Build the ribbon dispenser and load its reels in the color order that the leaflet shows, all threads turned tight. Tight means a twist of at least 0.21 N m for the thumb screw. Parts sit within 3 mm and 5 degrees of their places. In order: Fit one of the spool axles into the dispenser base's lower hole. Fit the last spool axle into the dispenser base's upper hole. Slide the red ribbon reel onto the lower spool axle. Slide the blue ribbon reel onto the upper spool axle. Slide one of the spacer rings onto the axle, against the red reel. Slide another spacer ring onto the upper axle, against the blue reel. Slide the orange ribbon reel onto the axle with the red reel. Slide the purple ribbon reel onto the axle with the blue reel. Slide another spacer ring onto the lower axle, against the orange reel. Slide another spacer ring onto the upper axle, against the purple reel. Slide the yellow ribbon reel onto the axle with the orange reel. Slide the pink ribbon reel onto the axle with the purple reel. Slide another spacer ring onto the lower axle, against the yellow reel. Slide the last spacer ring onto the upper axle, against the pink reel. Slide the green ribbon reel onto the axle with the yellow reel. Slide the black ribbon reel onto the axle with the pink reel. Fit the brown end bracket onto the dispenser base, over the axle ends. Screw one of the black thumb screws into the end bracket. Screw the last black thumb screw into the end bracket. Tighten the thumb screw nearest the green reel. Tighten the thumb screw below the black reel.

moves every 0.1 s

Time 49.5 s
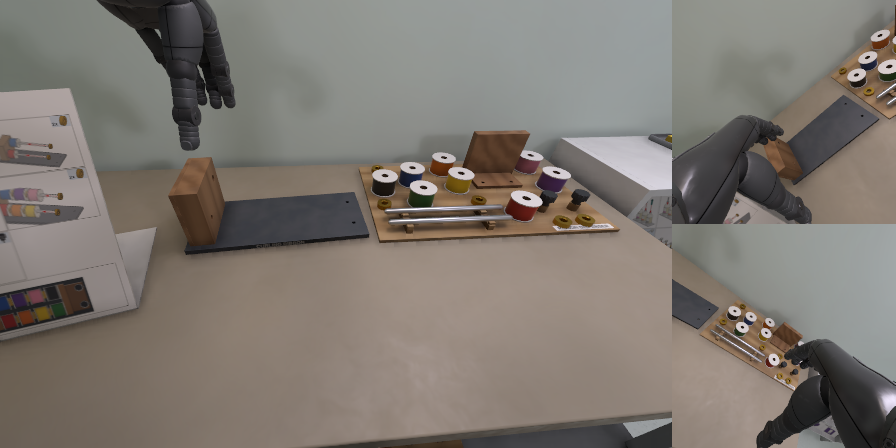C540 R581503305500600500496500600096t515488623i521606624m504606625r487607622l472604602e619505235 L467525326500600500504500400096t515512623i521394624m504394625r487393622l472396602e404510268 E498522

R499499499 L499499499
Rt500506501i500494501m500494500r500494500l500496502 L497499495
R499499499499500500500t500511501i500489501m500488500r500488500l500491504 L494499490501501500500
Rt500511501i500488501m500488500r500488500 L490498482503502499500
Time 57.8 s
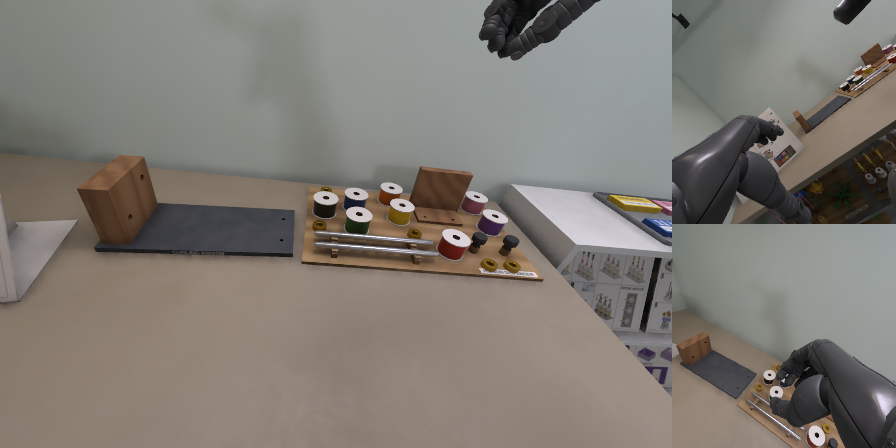C536 R540497328447585502477484596023t514528624i521566625m504566625r488567622l472569609e618511269 L419526206502587550497550413096t515512623i521394624m504394625r487393622l472396602e388566144 E476520

R494482496495504531500e516515487
R495479496493503534500e516517487
R498476495491502536500e516519488
R500473494489501539500e515521489
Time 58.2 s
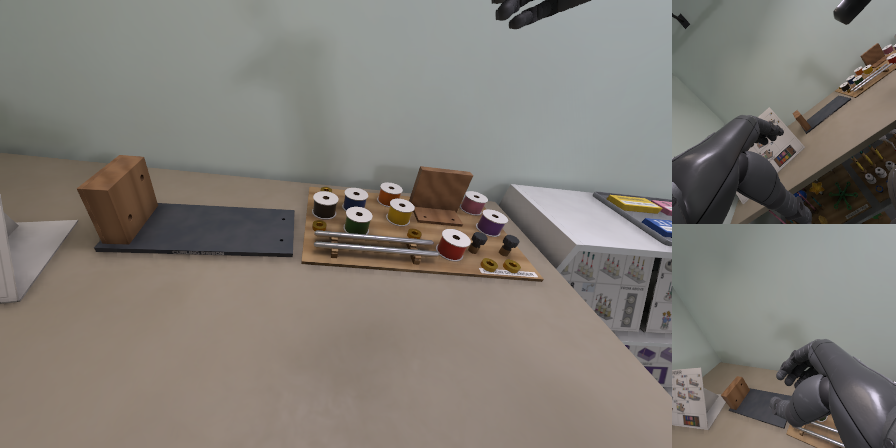C536 R536486326413549497489486598023t515528624i521566625m504566625r488567622l472569609e624518264 L419526206502587550497550413096t515512623i521394624m504394625r487393622l472396602e388567144 E476520

R504471494488500541500e514523491
R508470496486498543500e513525493
R513468497483496545500e512526496
R518468498481494547500e511528498
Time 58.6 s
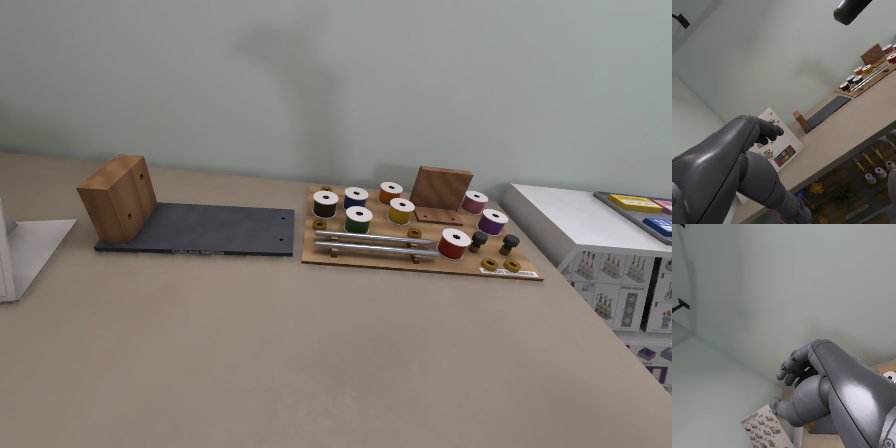C536 R540471324401488490490502599023t515528624i521566625m504566625r488567622l472569609e630528260 L419526206502587550497550413096t515512623i521394624m504394625r487393622l472396602e388566144 E476520

R523470500479492548500e509529501
R528474504478490550500e506528504
R531480509476487550500e504528507
R532487513475485550500
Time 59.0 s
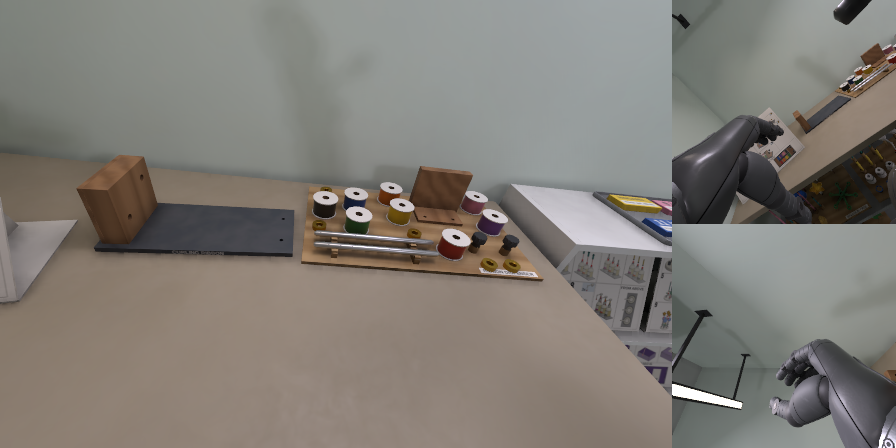C536 R551460325430430491470517594023t515528624i521566625m504566625r488567622l472569609e632539262 L419526206502587550497550413096t515512623i521394624m504394625r487393622l472396602e388566144 E476520

R531494516474484549500
R529501518474482549500
R526509520473481549500
R520515520473480547500
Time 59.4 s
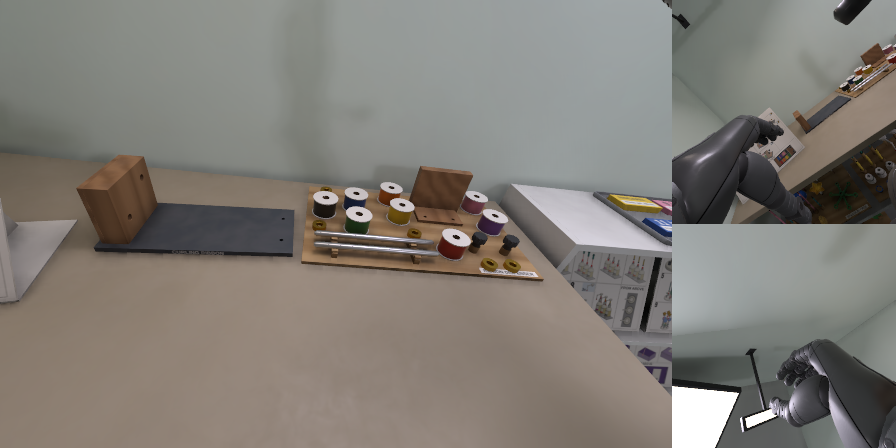C536 R566459333492401514435516575023t515528624i521566625m504566625r488567622l472569609e631548267 L419526206502587550497550413096t515512623i521394624m504394625r487393622l472396602e388566144 E476520

R518518518473481546500
R518519513474483545500e493509516
R520520508473484545500e494504513
R518525505472484545500e495502512 Le499500500
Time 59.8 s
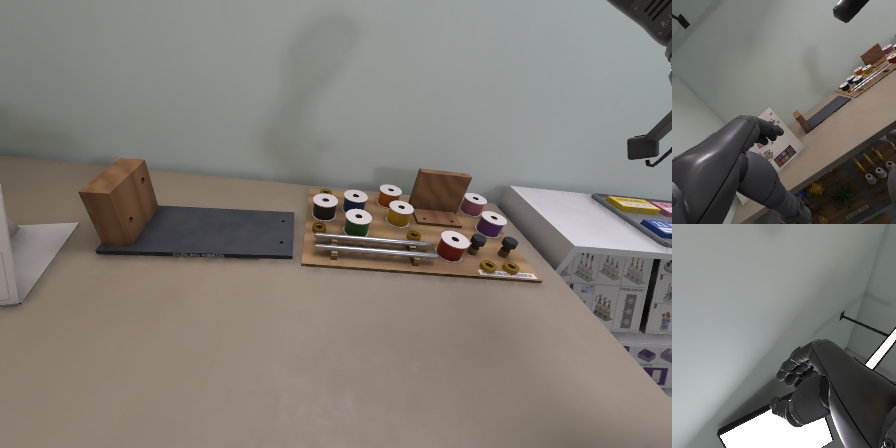C536 R576471342546433559415486551023t515528624i521566625m504566625r488567622l472569609e629553274 L419527206502587550497550413096t515512623i521394624m504394625r487393622l472396602e389567144 E476520

R508537510469482546500e494500513
R491547518468481545500e491499516 Le498500501
R476551524469482542500e489497521
R468550524473485537500e487498521
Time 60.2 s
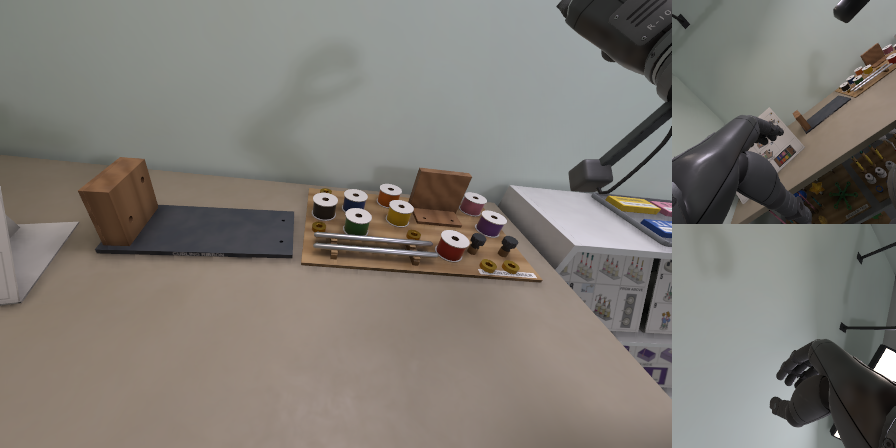C536 R574489349551490586420457542023t515528624i521566625m504566625r488567622l472569609e625552280 L419526206502587550497550413096t515512623i521394624m504394625r487393622l472396602e388567144 E476520

R464548521475488534500e486497521
R464544516477491531500e487496518
R464540511478494529500e487493517
R466537507478497527500e488491515
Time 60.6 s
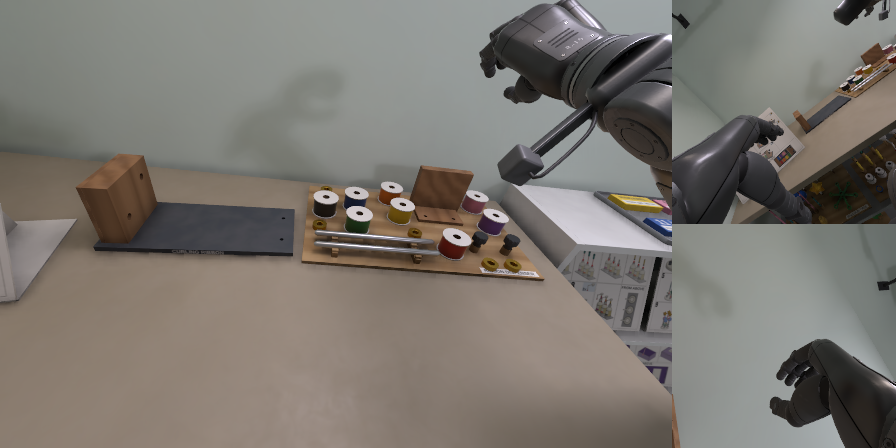C536 R556511356529544585441439552023t515528624i521566625m504566625r488567622l472569609e620549287 L419525206502587550497550413096t515512623i521394624m504394625r487393622l472396602e388566144 E476520

R468534503479499524500e488491514
R470532501481501522500e487490513
R474529499482503520500e488489511
R477525497483505517500e490489510
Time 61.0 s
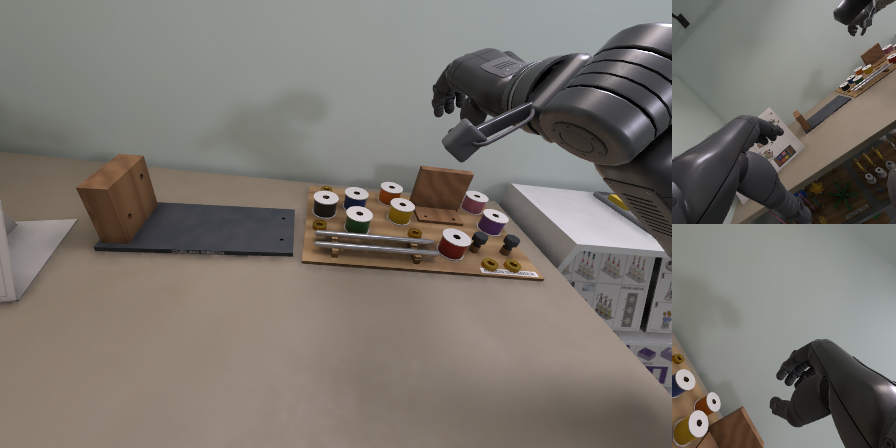C536 R544526356513572568461440570023t515528624i521566625m504566625r488567622l472569609e615545292 L419526206502587550497550413096t515512623i521394624m504394625r487393622l472396602e388566144 E476520

R480522496485506515500e490489509
R483520496487507513500e490489508
R487517496489508512500e491491507
R489515495490508510500e492491506
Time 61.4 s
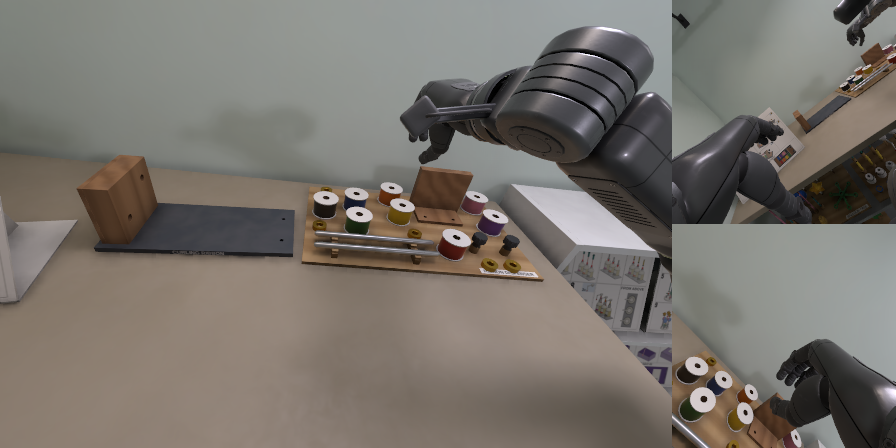C536 R537535354505585553480449583023t515528624i521566625m504566625r488567622l472569609e611541296 L419526206502587550497550413096t515512623i521394624m504394625r487393622l472396602e388566144 E476520

R492513496491507508500e494492505
R493511496492507507500e494492504
R495510496494506506500e495494504
R496506497496505505500e495494502
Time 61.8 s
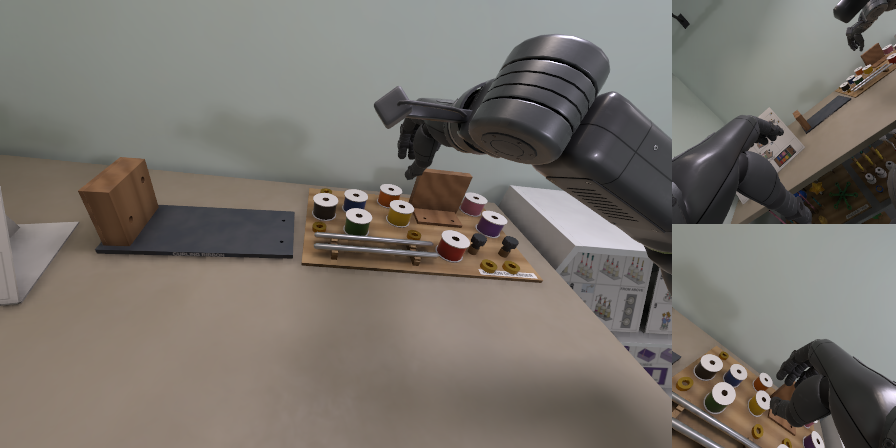C536 R533541352500590544492456590023t515528624i521566625m504566625r488567622l472569609e608539298 L419527206502587550497550413096t515512623i521394624m504394625r487393622l472396602e389567144 E476520

R497505497496504504500e497494501 Le501500498
R498503498497504503500
R500503499
hold
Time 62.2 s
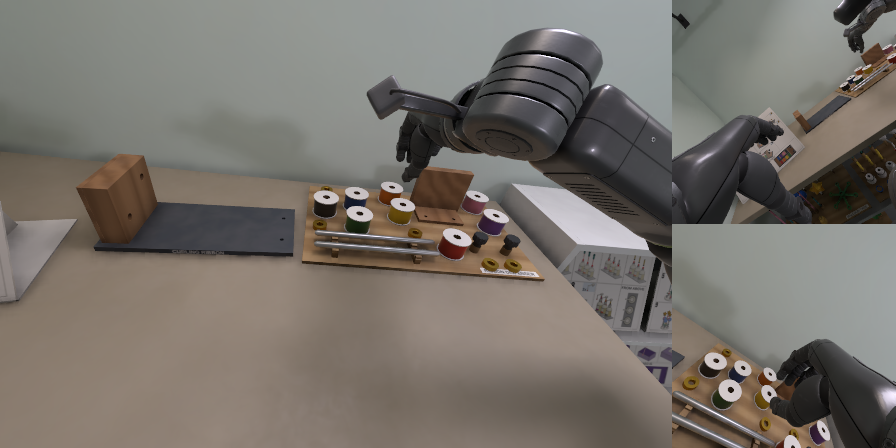C536 R533541351499591541498459591023t515528624i521566625m504566625r488567622l472569609e607536298 L419526206502587550497550413096t515512623i521394624m504394625r487393622l472396602e389566143 E476520

hold
R500499499
hold
hold
R500506500
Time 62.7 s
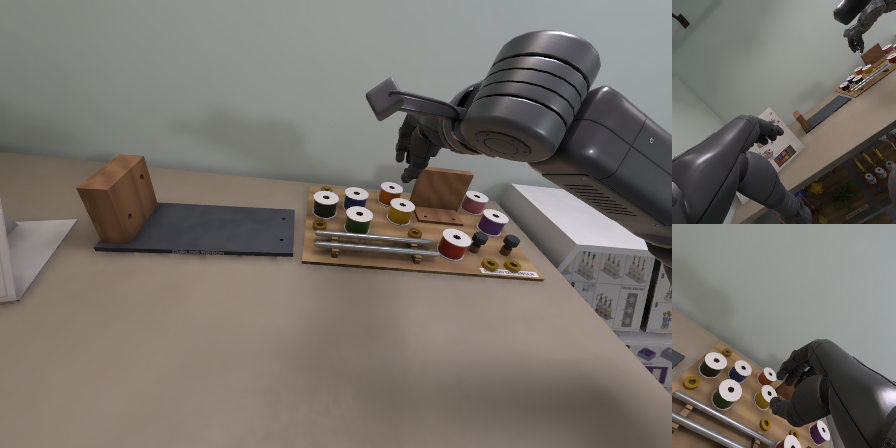C536 R533542351499591541498459591023t515528624i521566625m504566625r488567622l472569609e607536298 L419526206502587550497550413096t515512623i521394624m504394625r487393622l472396602e389566143 E476520

R500514499
R500524499
R499531500
R498539500499501500500e505511499
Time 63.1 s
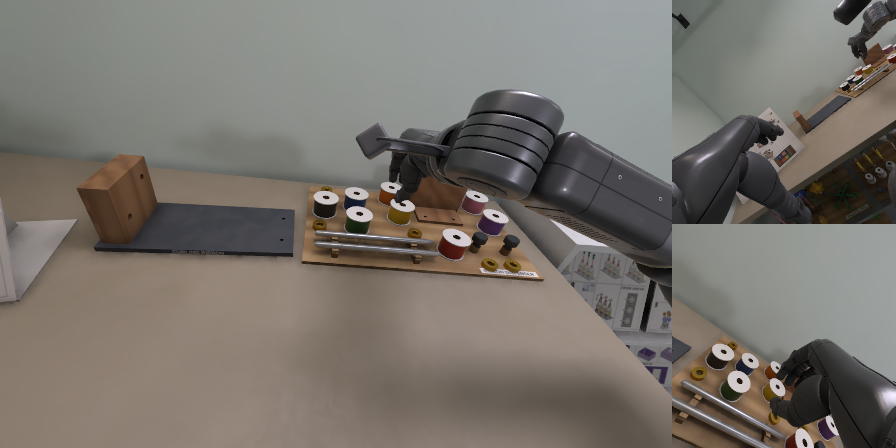C536 R532553351499591541498459591023t515528624i521566625m504566625r488567622l472569609e608540298 L419526206502587550497550413096t515512623i521394624m504394625r487393622l472396602e389566143 E476520

R498544500
R498543500
R498540499
R499533499
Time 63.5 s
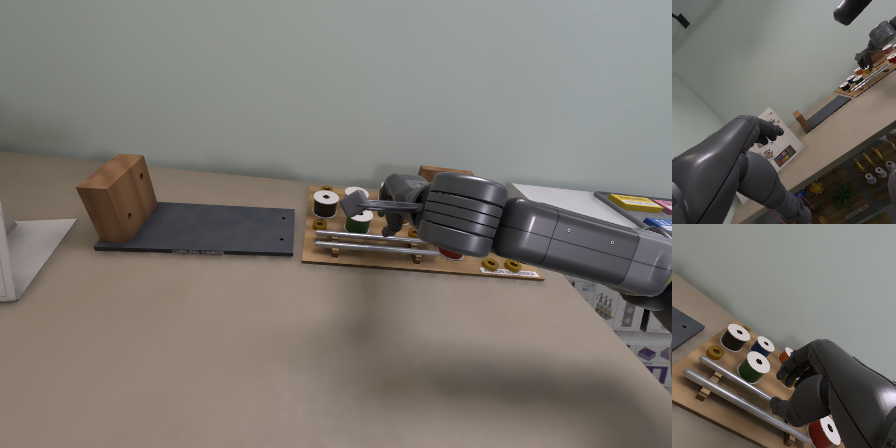C536 R531570351500592540499460592023t515528624i521566625m504566625r488567622l472569609e610546297 L419525206502587550497550413096t515512623i521394624m504394625r487393622l472396602e389566143 E476520

R500525499
R501513499
R501504499
hold
hold
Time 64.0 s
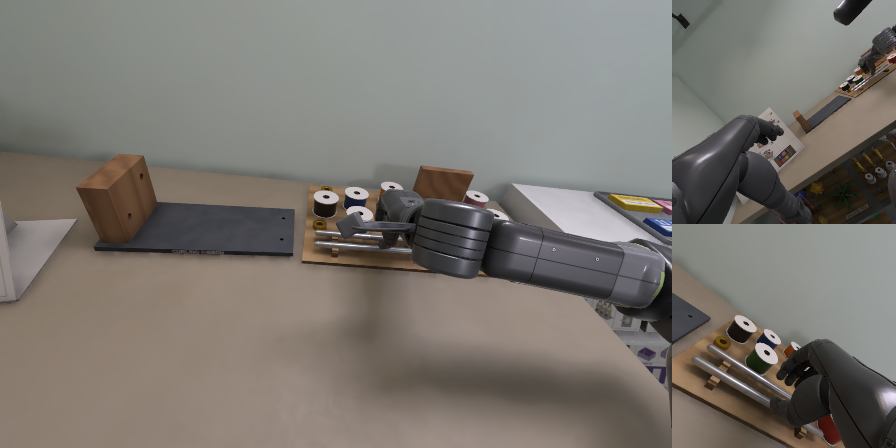C536 R531575351500591540499460591023t515528624i521566625m504566625r488567622l472569609e610548297 L419525206502587550497550413096t515512623i521394624m504394625r487393622l472396602e389566143 E476520

R501506500
R501513501
R501517501
R501515500e502503499
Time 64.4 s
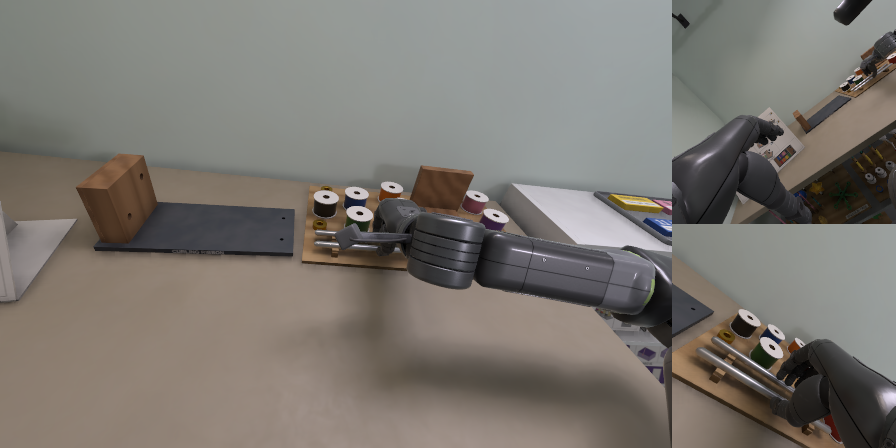C536 R531581351500592540499460592023t515528624i521566625m504566625r488567622l472569609e610550297 L419525206502587550497550413096t515512623i521394624m504394625r487393622l472396602e389566143 E476520

R501513499e501501499
R501508500501499501500
R501504500
R501501500500500500500
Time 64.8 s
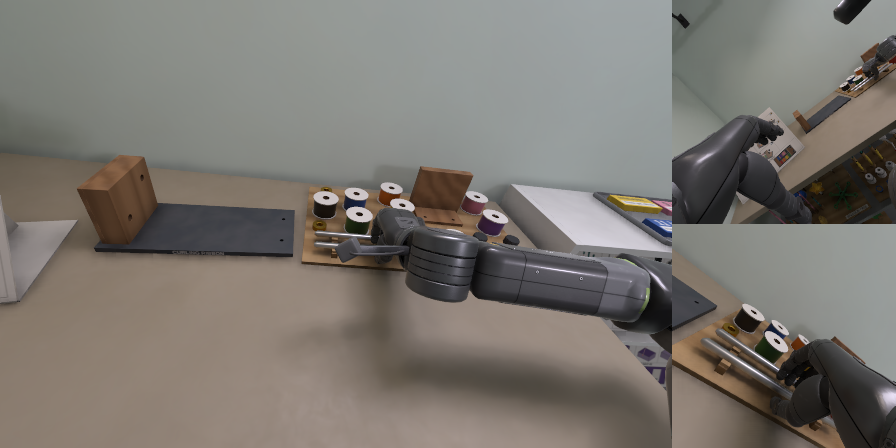C536 R531584352499591541498459591023t515528624i521566625m504566625r488567622l472569609e611551297 L419526206502587550497550413096t515512623i521394624m504394625r487393622l472396602e389566143 E476520

hold
hold
Rt500504500i500498500m500497500r500497500l500497500
R500499499499500500500t500506500i500495500m500495500r500495500l500495500
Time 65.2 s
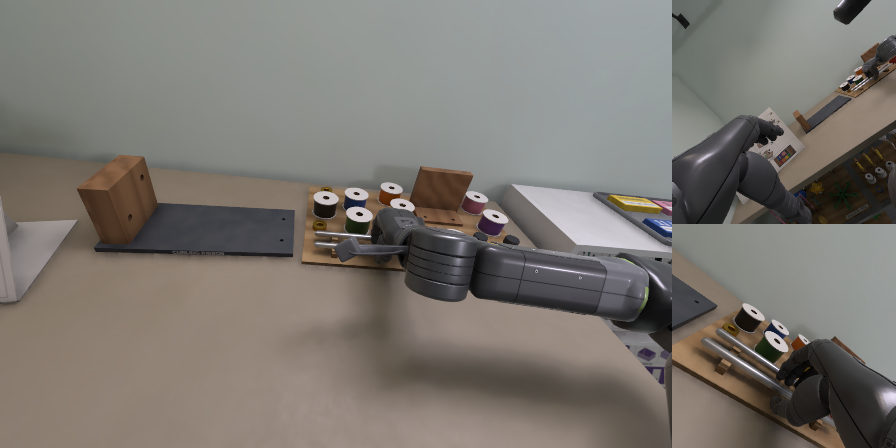C536 R531584352499591541498459591020t515530625i521565625m504565625r488566622l472567609e611551297 L419526206502587550497550413096t515512623i521394624m504394625r487393622l472396602e389566143 E476520

Rm500495500r500495500l500495500
R500499500500500500500t500505500i500495500m500495500r500495500l500495500
R501499500501500500500t500505500i500495500m500495500r500495500l500495500
Rt500503500i500495500m500495500r500494500l500495500
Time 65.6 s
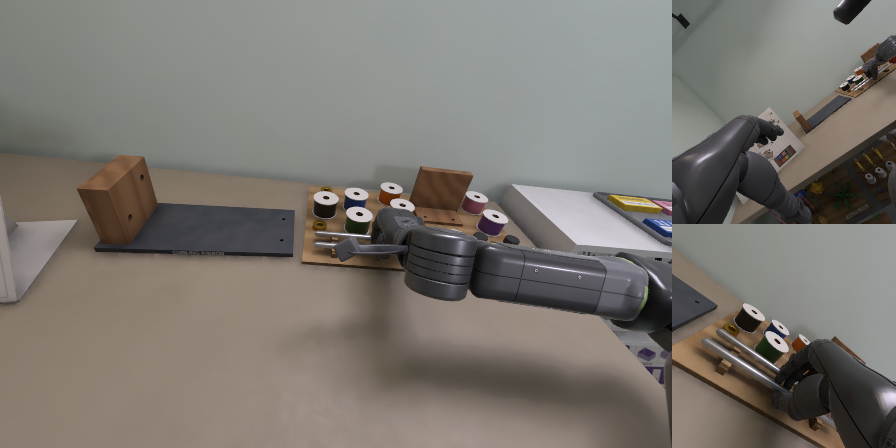C536 R531584352499591541498459591009t515534625i521559626m504559626r488559622l472560609e611551297 L419526206502587550497550413096t515512623i521394624m504394625r487393622l472396602e389566143 E476520

Rt500500499i500495500m500499500r500494500l500495500
Rt501505498i500499499m500499499r500497500l500495500
Rt501511497i500498499m500498499
Rt501515496i500496498m500497499r500498499
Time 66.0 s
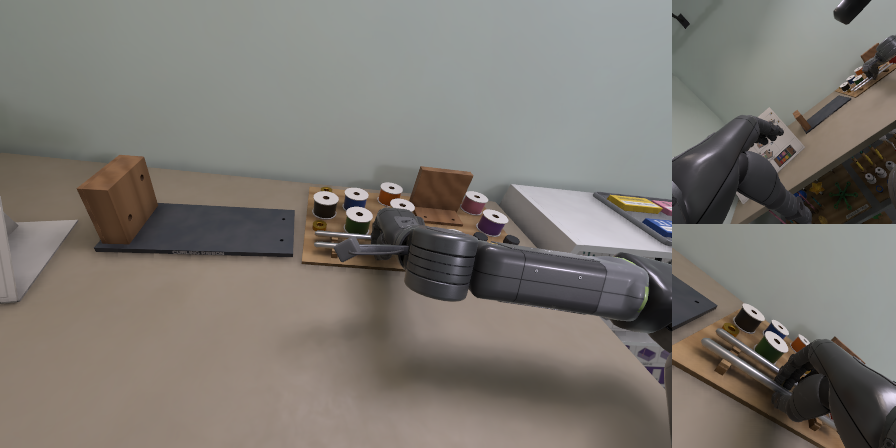C536 R531584352499591541498459591008t515535625i521558625m504558626r487557623l472555609e611551297 L419526206502587550497550413096t515512623i521394624m504394625r487393622l472396602e389566143 E476520

R500495499m500497498r500497499
R500489500i499495498m500496498
R498481500t501512496i499494498
R494477500r501496498
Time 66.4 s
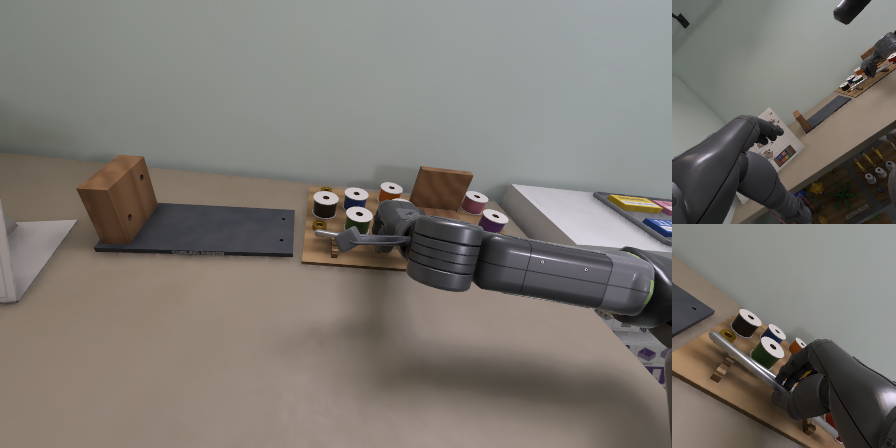C536 R531579352499591540498460591007t516536624i521559625m504558625r487555622l472555609e610550297 L419526206502587550497550413096t515512623i521394624m504394625r487393622l472396602e389566143 E476520

R486480500r501498499
R477486500498500500500
R467491501496499500500e469488521
R459494501494498499500
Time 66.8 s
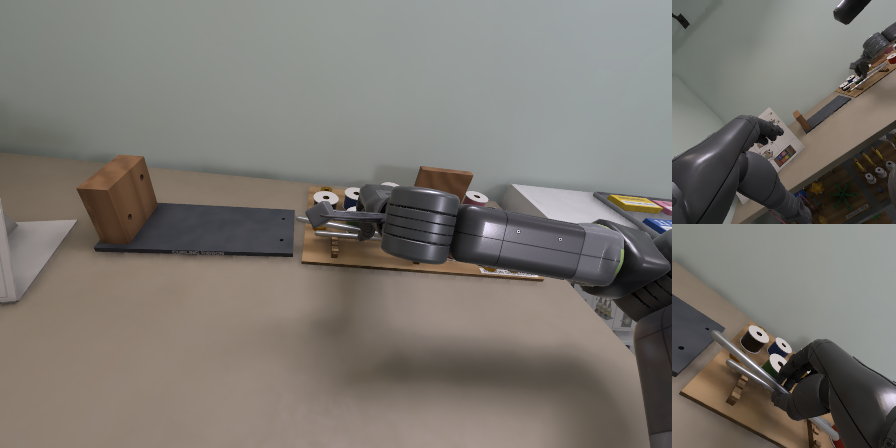C536 R520574352499593537497463593007t516536624i521559625m504557625r488555622l472555609e602546303 L419526206502587550497550413096t515512623i521394624m504394625r487393622l472396602e389566143 E476520

R451497502492497498500
R446499502491497498500
R443501502490497498500t499512496e445490520
R443502502489497498500
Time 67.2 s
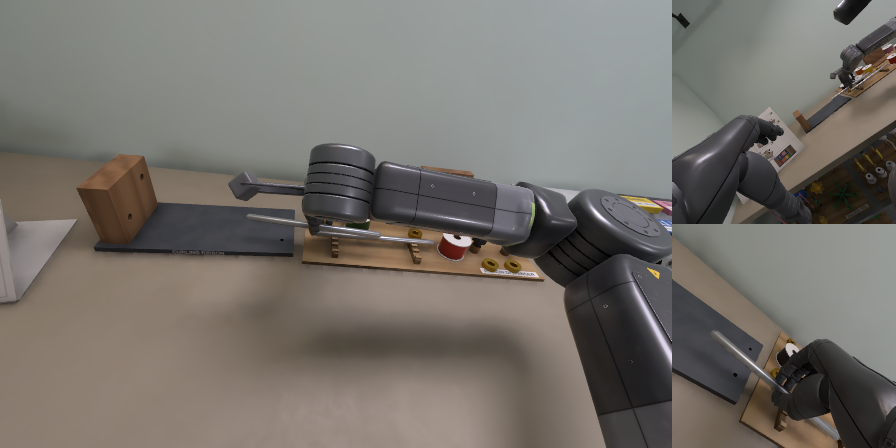C536 R497575353501597523492477597007t516536624i521559625m504557625r488555622l472555609e581542313 L419526206502587550497550413096t515512623i521394624m504394625r487393622l472396602e389566143 E476520

R442502502489496498500
R442503502489496498500
R444503502490497498500e443497503
R446503502490497499500t498511496r500499500e444497499
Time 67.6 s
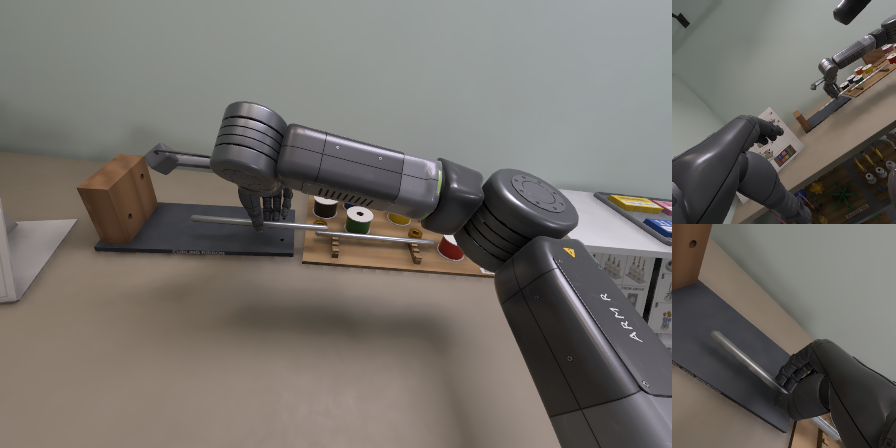C536 R473577353504600507487494599007t516536624i521559625m504557625r488555622l472555609e557540317 L419526206502587550497550413096t515512623i521394624m504394625r487393622l472396602e389566143 E476520

R453502502493497499500e450499496
R461501502496498500500e458500494
R470500501498499500500
R477500500
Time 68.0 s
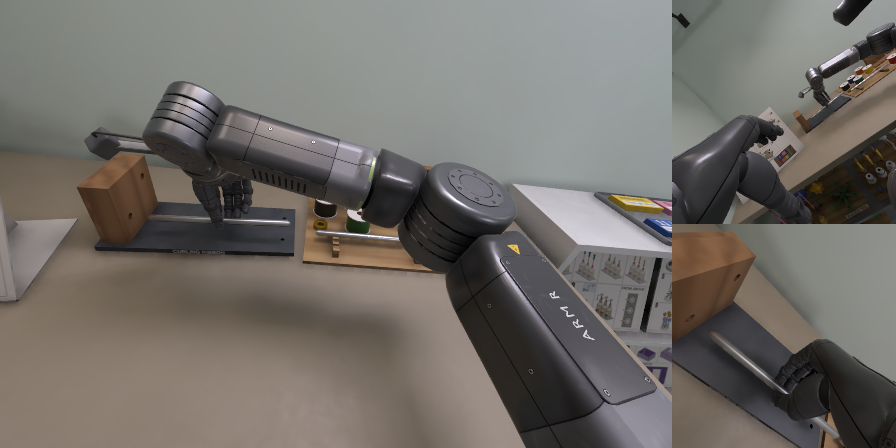C536 R457578353505600500485501599007t515536624i521559625m504558625r488555622l472555609e538540314 L419526205502587550497550413096t515512623i521394624m504394625r487393622l472396602e389566143 E476520

R488500500
hold
hold
hold
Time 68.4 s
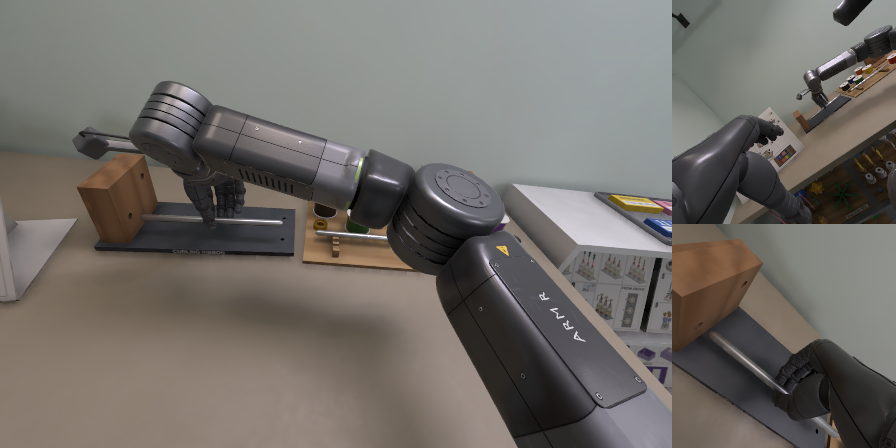C536 R455578354505600501485500599007t515536624i521559625m504558625r488555622l472555609e535540314 L419525206502587550497550413096t515512623i521394624m504394625r487393622l472396602e389566143 E476520

hold
hold
R500499499500499501500
R498498499500498502500
R497498499499497503500
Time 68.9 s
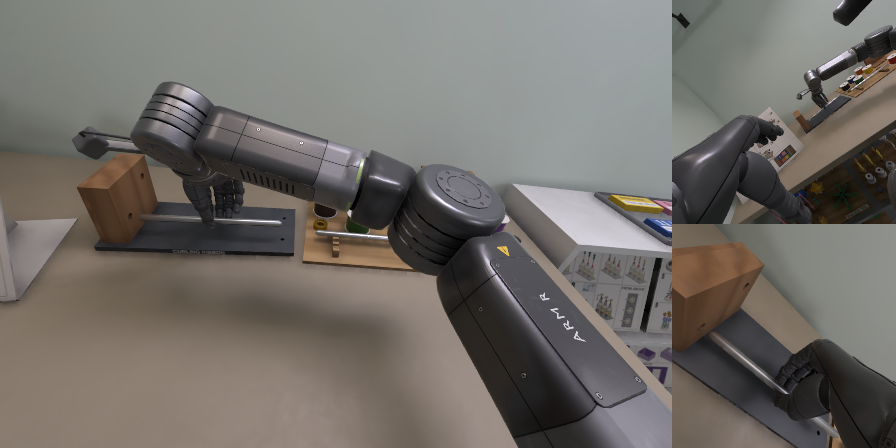C536 R454578353503600501483500599007t515536624i521559625m504558625r488555622l472555609e535540314 L419525206502587550497550413096t515512623i521394624m504394625r487393622l472396602e389566143 E476520

R497498499499497503500
R497499499
R497499499
R496499499t497511496m501498499r500498499
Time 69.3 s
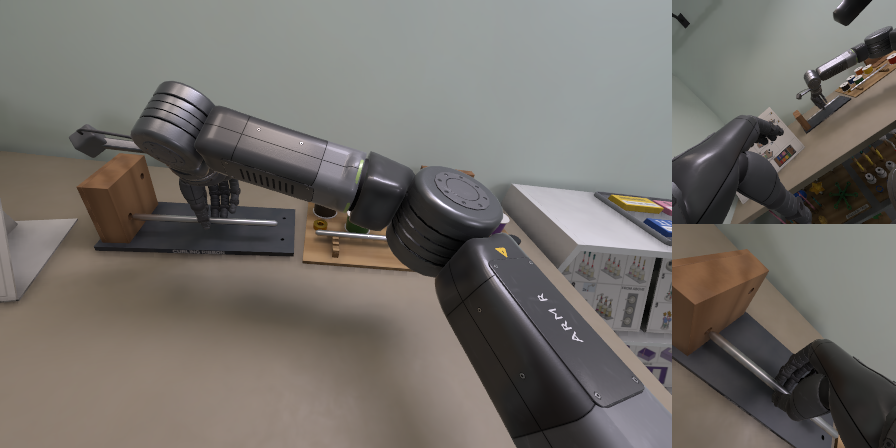C536 R453578353501600500481500598007t515536624i521559625m504558625r488555622l472555609e535541314 L419526206502587550497550413096t515512623i521394624m504394625r487393622l472396602e389566143 E476520

R495498499
R493498499
R492498499
R491499498
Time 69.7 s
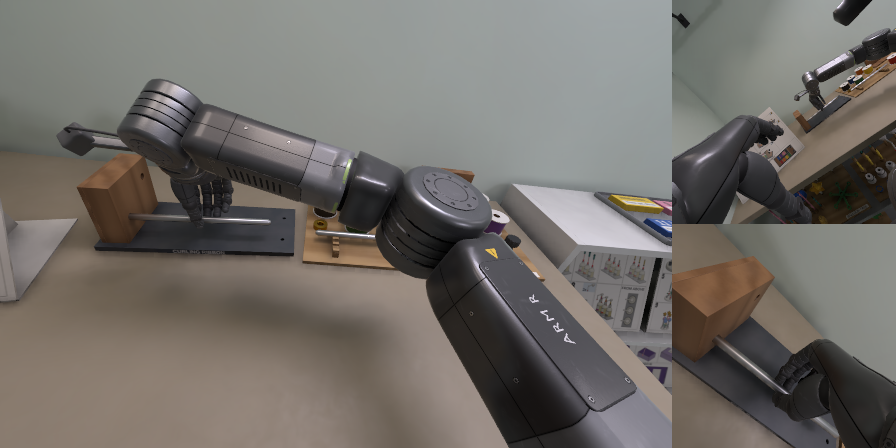C536 R449578353501600500481500598007t514536624i521559625m505558625r487555622l472555609e532541313 L419526205502587550497550413096t515512623i521394624m504394625r487393622l472396602e389566143 E476520

R490499498
R490499498
R489498498
R491498499
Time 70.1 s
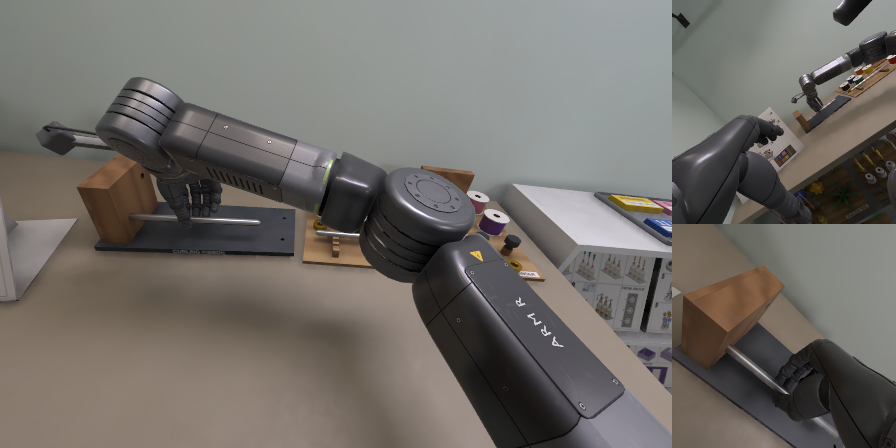C536 R444578352501600500481501598007t514536624i521559625m505558625r487555622l472555609e527541311 L419526206502587550497550413096t515512623i521394624m504394625r487393622l472396602e389566143 E476520

R493498499501500500500
R497498499
hold
Rt500511497
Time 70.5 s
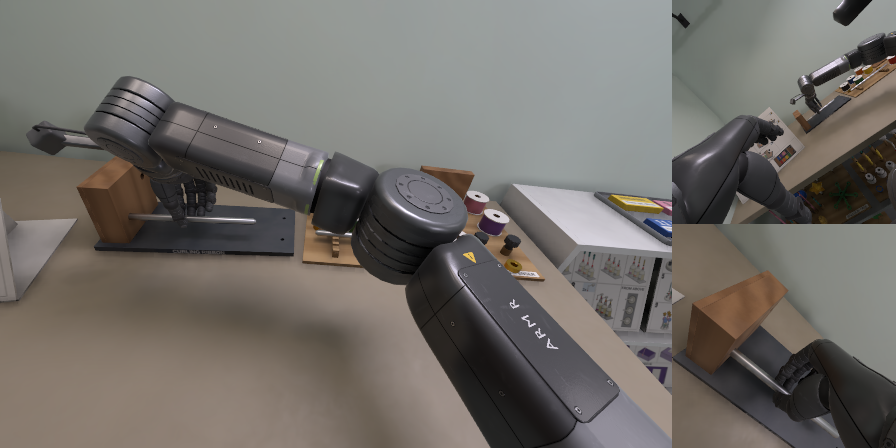C536 R443578352501600500481500598007t514536624i521559625m505558625r487555622l472555609e524541310 L419525206502587550497550413096t515512623i521394624m504394625r487393622l472396602e389566143 E476520

hold
Rt500508497i500495498
R501499500499500500500t500503499i500498499m500499500r500499500
Rt500499500i500501500m500501500r500501500l500501500
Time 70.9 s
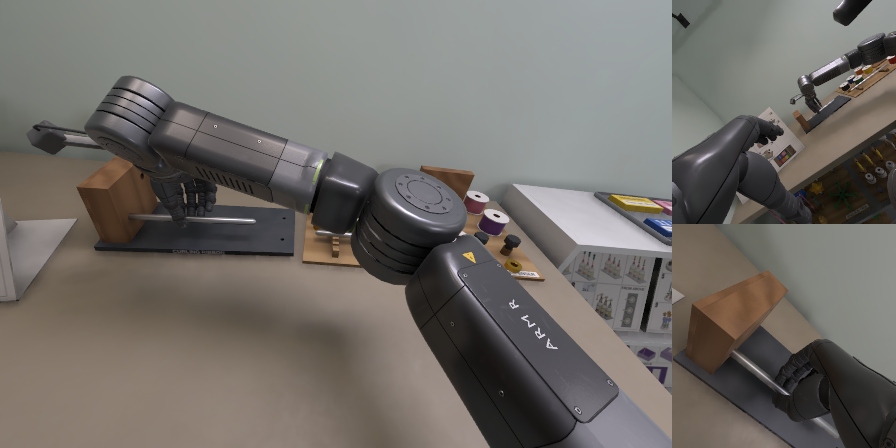C536 R443578353501600500481501598008t514534624i521559625m505558625r487555622l472555609e524541310 L419526206502587550497550413096t515512623i521394624m504394625r487393622l472396602e389566143 E476520

Rt500499500i500502500m500502500r500502500l500502500
R501499499t500499500i500502500m500503500r500503500l500503500
R501499499501500500500t500498500i500503500m500503500r500503500l500503500
R502498499t500495500i500505500m500505500r500507500l500507500
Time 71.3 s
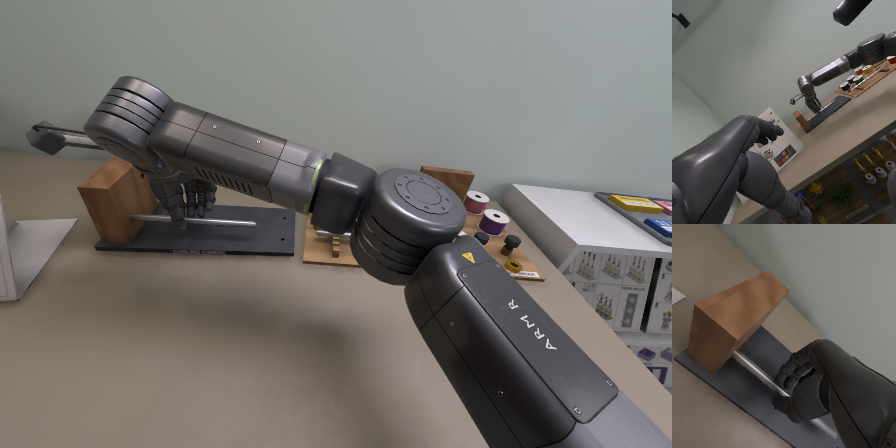C536 R443578352501600500481500598014t514532625i521562625m505561625r487559622l472558609e524541310 L419526206502587550497550413096t515512623i521394624m504394625r487393622l472396602e389566143 E476520

R504492500t501494500i500505500m500506500r500509500l500509500
R506485501l500508500
R510478501l501506500e505488500
R515474500e511485501
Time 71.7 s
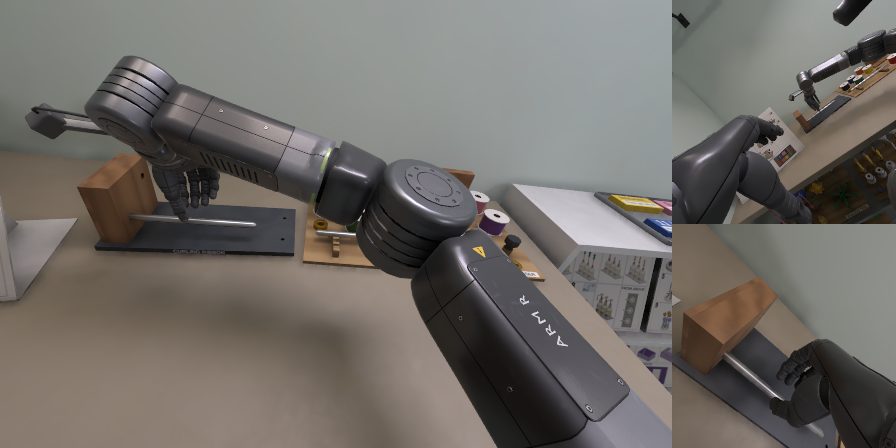C536 R445572353501600500481500598024t514527624i521566625m505567625r487567622l472568609e526539310 L419526206502587550497550413096t515512623i521394624m504394625r487393622l472396602e389566143 E476520

R522474501501500501500e519486504
R529480502502501501500 Le499500502
R538487502504501501500
R545494503506502501500
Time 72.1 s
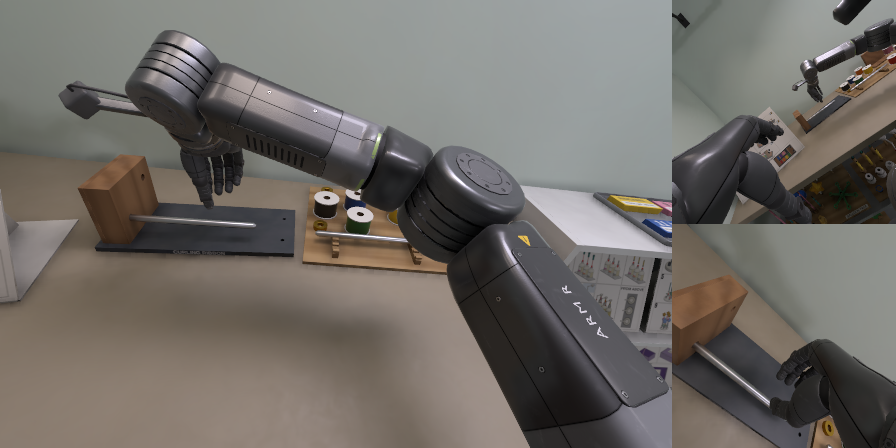C536 R458565354500600505482495598024t514527624i521566625m505567625r487567622l473569609e537535313 L419526206502587550497550413096t515512623i521394624m504394625r487393622l472396602e389566144 E476520

R552499503509503501500
R554502502511503501500e554503506
R555505502512504501500e556503502
R555506502512504501500
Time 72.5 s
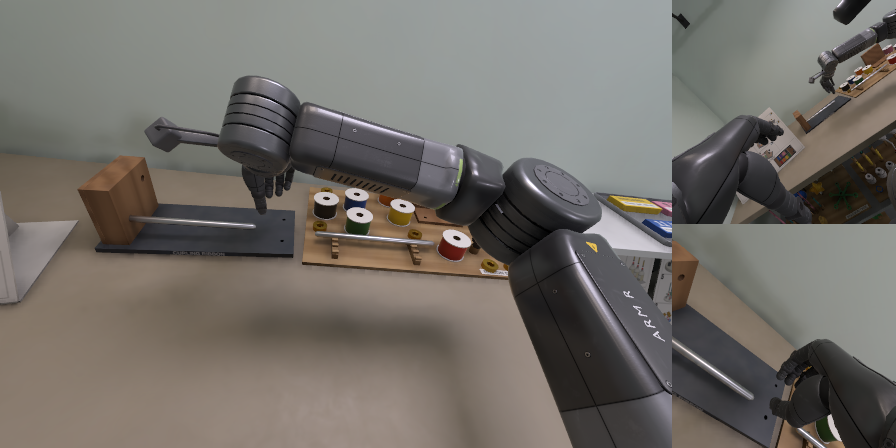C536 R479567356499598521487479597024t514527624i521566625m505567625r487567622l473569609e559537316 L419526206502587550497550413096t515512623i521394624m504394625r487393622l472396602e389567144 E476520

R555509502512504501500
R555509503512504502500
R555509503512504502500e552512489
R555509502512504501500e551511485
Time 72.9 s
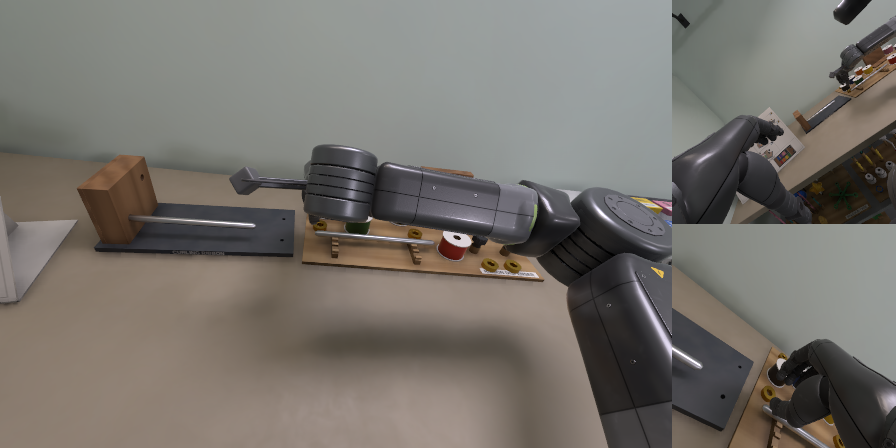C536 R502570357498592539493461592024t514527624i521566625m505567625r487567622l473569609e581541313 L419526206502587550497550413096t515512623i521394624m504394625r487393622l472396602e389566144 E476520

R554510502511504501500e549513482
R552509502510503501500e546515479
R547510503508502501500e543513477
R542507503506502501500
